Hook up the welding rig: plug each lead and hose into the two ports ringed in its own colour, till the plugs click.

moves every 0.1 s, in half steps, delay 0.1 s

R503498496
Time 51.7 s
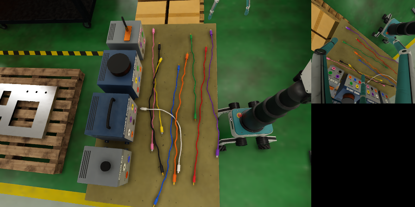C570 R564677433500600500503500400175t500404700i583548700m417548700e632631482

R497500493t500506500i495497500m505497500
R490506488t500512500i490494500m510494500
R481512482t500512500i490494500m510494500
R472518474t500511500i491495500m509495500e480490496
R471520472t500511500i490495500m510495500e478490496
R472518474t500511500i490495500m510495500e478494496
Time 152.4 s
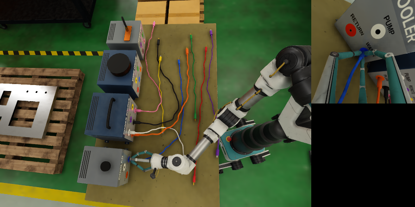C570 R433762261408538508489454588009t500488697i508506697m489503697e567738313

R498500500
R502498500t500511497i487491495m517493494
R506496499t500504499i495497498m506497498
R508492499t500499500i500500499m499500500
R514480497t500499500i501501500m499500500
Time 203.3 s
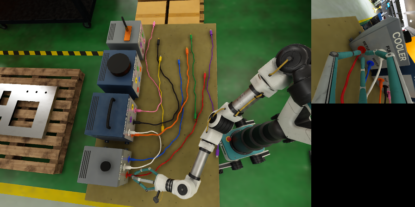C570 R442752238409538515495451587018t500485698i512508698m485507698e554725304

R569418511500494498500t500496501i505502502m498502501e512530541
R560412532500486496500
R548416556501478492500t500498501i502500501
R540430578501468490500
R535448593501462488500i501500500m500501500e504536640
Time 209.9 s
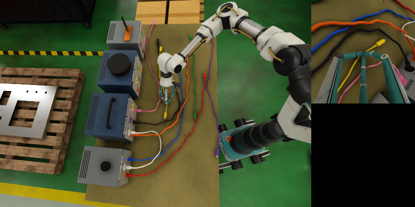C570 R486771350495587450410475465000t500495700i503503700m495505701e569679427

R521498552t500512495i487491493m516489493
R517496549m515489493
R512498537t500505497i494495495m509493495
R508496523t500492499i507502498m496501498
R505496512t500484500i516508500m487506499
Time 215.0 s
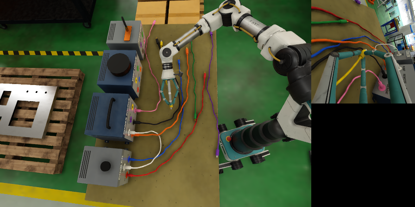C570 R491755341504553415415458470013t500486699i509505698m487508699e569680427

hold
Rm510490495
R504496498
hold
hold
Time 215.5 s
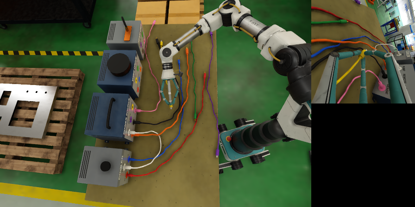C570 R491755341504553415415458470013t500486699i508505698m487508699e569680427

hold
Ri494496498m512490495
Re502516496
Re510530495
Re515546492
Re521556490
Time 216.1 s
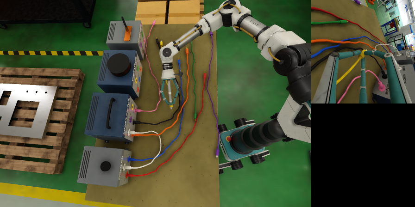C570 R491755341504553415415458470013t500486699i508505698m487508699e571683426

Re523562486
Re524568481
R502498498e524574478
Rt499509497i495497498e523578472
Re523582466
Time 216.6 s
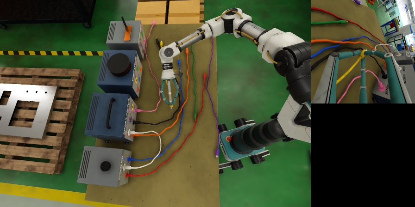C570 R491755341504553415415458469013t500486699i508505698m487508699e576696423

R502496498500502500500e523570470
R500496498500508500500e520546482
R494492497500518500500
R487490493500530500500
R481486490500540500500
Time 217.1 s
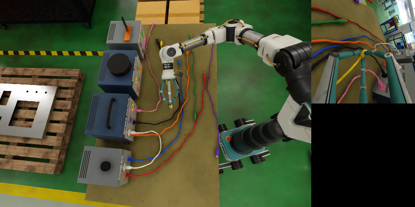C570 R489755340497553415412458477013t500486699i508505698m487508699e581704421

R479484488500546502500
R477484488500548502500
R475484486500550502500t499509497i496498499m513490495
R475484486500552500500
R475482486500552500500
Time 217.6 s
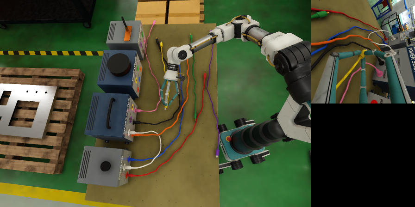C570 R483753339472553420409458503013t500486699i509505698m487508699e591701425

R474482484498552502500
R474482482498550502500
R476482480498550502500t499510497i494497498m513488494e539558470
R474480480498550502500t499509497i495498498m512489494
R474482480498552502500t499510497i494497498m513488494
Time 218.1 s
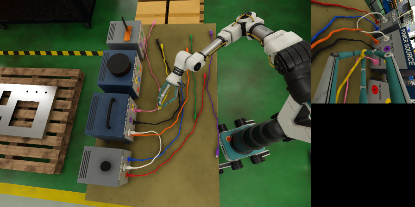C570 R475750337444553436417458537013t500487698i509505698m488508699e598707422

R472482481500552502500t499509497i495498498m512489494
R470482481500554502500t499511496i493497497m514488493
R468480481500552502500t499509496i495498498m512489494
R468482483500552502500t499510497i494497498m513488494
R468482481502552502500t499509497i495498498m512488494
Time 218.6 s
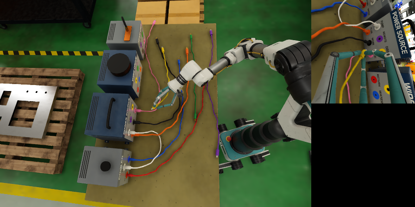C570 R468747335426553457434458562013t500487698i509505698m488508699e602733398

R468484481502552502500t499509497
R468482481502552502500t499509497
R468482481500552500500t499510497m513488494
R468482481500552500500t499509497m512488494
R466484481500550500500t499509497i495498499e455526370
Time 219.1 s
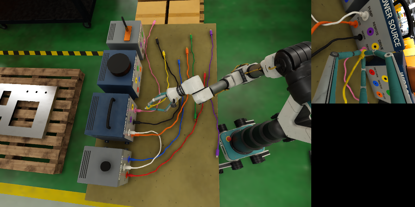C570 R459744333416553489463458583013t500487698i509505698m488508699e597747367

R462488484502544502500t499509497e453514390
R459492488502532502500
R453498495502520502500
R456500498500512500500
R464502502
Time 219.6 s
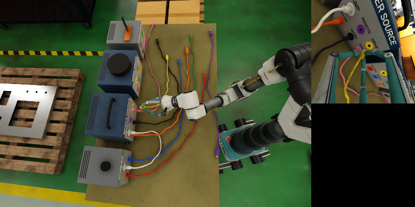C570 R450743332415552509482457588013t500487698i509505698m488508699e587749350

R476500502
hold
hold
hold
hold
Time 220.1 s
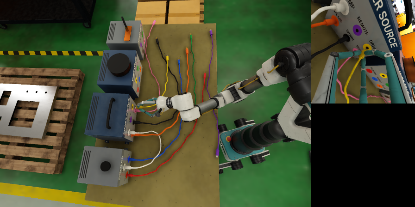C570 R447744333415553509483457589013t500487698i509505698m488508699e585748349

R498496498
R494496497
R490496497
R488496497
R488496499
R488496499
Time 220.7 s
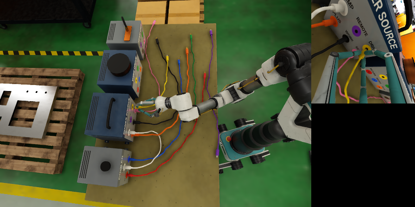C570 R445744333415553509483457589013t500487698i509505698m488508699e583748348

R488498497504504504500
R489500495507508505500
R489500493507508505500
R487498495504506504500t499510497i493498498m514486493
R484498498t499512496i492496497m516485492
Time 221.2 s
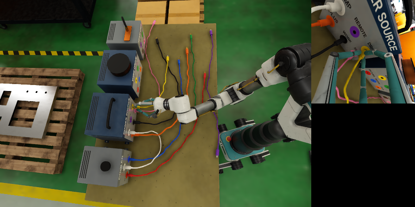C570 R443744333415551514487454588013t500487698i509505698m487508699e581748346

R484498500t499513495i490495496m518485491
R484498500t499513495m518486492
R484498500t499514496i492496497m517488493
R486498499t499513496
Rt499513496i494495497m519489492
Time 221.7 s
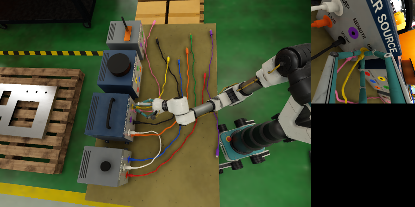C570 R441744333415550515488454588012t500487698i506506697m485506699e580747345

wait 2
R494498499t499513496i495494498
R498498498t499509498i496495499m515492495
R502498498t500503499i499498499m505497498
R504496498t500499500i500501500m499500500e503502508
R508490497t500499500i501501500m499500500e501500508
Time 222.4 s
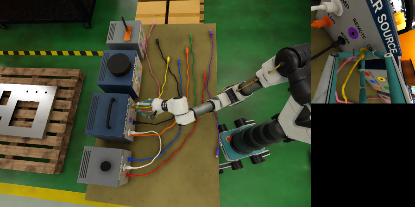C570 R441744333415550515488454588013t500487698i507506697m484507699e580747345

R512482499t500498500i502501500m499500500
R524468500500504500500t500498500m499501500
R538460502500508500500t500497500i503502500m498501500
R557468508500516498500i505502501
R572480519500526498500t500496501i508503502m499502500e531510471
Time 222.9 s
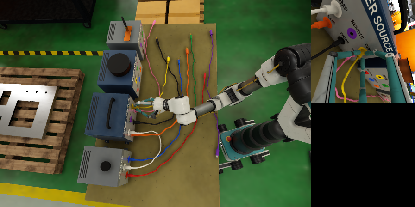C570 R444739333415550517490454588020t500483698i510508697m482509699e581748344

R586498532498538496500i507503502e542512462
R594508539497546494500t500497501i506502501m500502500e548510455
R599516542497550494500t500498501i503501501e549508451
R601518544497552494500i502501501e549506451
R601520544497552494500e548506453
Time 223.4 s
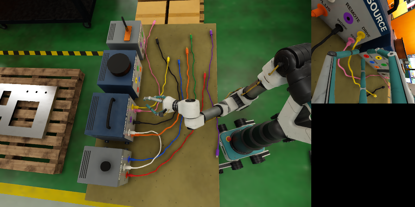C570 R465741343426554540516456588031t500478699i519511699m481511699e591750335

R601520546495552494500e544502455
R601520546496552496500e540502458
R601520546496552496500e536500462
R599518546496552496500e533498465
R599518546496552496500e529496467
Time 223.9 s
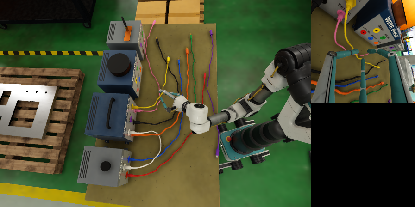C570 R486745354446557562545458579031t500478700i519512700m481511699e600750327

R597518549494552497500e527496469
R599520548494552497500e525496471
R597520549494550497500e521496474
R600520550494550497500e520496476
R598520551494552499500e515500492
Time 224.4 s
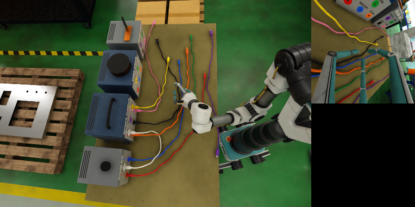C570 R505750364469561573567460562031t500478700i519512700m481511699e606749321

R598520551494552499500e514500499
R598520553494552499500e512502515
R598520553494550499500e511502513
R596518551494550501500e511502509
R589518547494546501500e511504513
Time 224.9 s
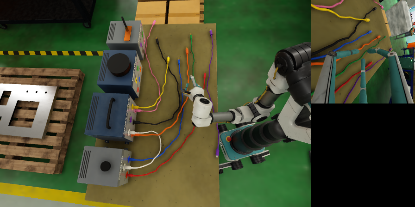C570 R529755376499565576586462534031t500478700i519512700m481511699e609749322

R572514537496538500500e507504513
R553508529498528500500e505502512
R532504517e501502506
R517500506500508500500e500500502
hold
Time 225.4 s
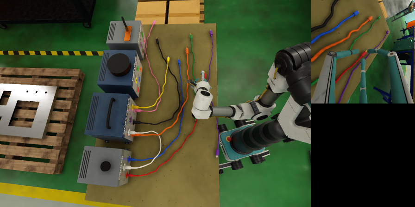C570 R540757382513567573591463518031t500478700i519512700m481511699e611750324

hold
hold
R511506509
R520516520
R534530535
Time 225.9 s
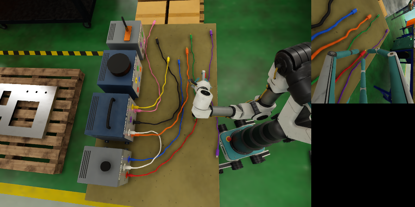C570 R541758383513567573591463518031t500478700i519512700m481511699e612750324

R540540542500498500500e557496508
R534544541
R519542530
R500532518
R483520510
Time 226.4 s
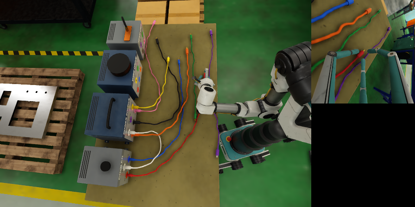C570 R546767390513567573591462518031t500478700i519512700m481511699e621749326

R471510507
R464502506e463504494
R466502505e465502491
R474506503m498499501e475502492
R488508501m498498501
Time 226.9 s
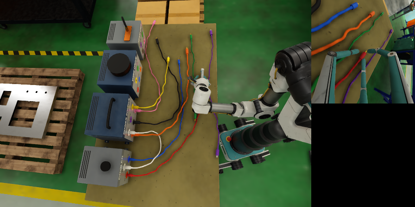C570 R540769391513567573591462518031t500478700i519512700m482513699e614750325

R500510500
R508506499
R512504497
R510502497t500499500
Rm499500500
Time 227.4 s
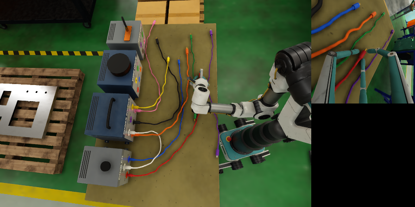C570 R540770391512567574591463519030t500479699i519512700m481510700e615750324

hold
Rm498501500
Rt500498501
hold
R504502500
R504504500t500497501
R502508502t500504500i495497500m504498500
R502512502m508495500
R504514502t500504500i495497500m504497500
R504512500t500503501i495497500m503497501
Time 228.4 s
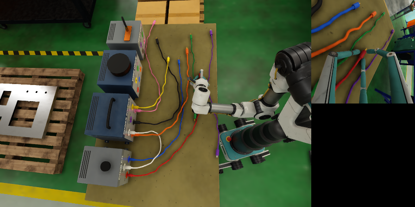C570 R540771392512567574591463519020t500485698i515509700m486509699e616750325

R506512499t500502501m499500500
Rt500499500i496497498m503496499
R506510499500500498500t500503498i491494495m510491495
R506510499504500498500t500508496i484491492m517486492
R506506495514500497500t500510497
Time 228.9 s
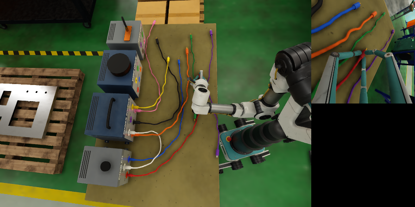C570 R540771392512566574591463518011t500488697i510506698m489508698e616750325

R503502494524500496500i485492494
R503494492526500495500i486493495
R503478494522500496500m515487493
R504456496514500497500i490496497
R504434498t500507498i497500500m510490496e483502508
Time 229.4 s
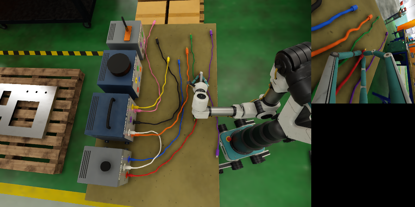C570 R540769391513555583590458513008t500488698i506503697m489507698e618750325

R502426498i498500500
R502430500
R502448500m511490495
hold
hold
